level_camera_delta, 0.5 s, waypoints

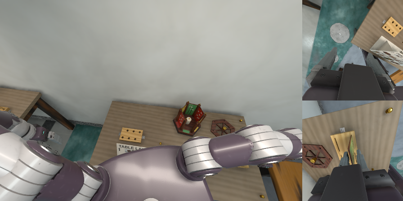R 618 866 140, 1 100 0, -14 0 -99, 26. L -481 609 173, 1 100 -1, 98 0 21, 94. Base. Camera 1016, 0 83 56, 100 0 0

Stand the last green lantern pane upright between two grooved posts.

R501500500500500500474 L500500500 B500500500
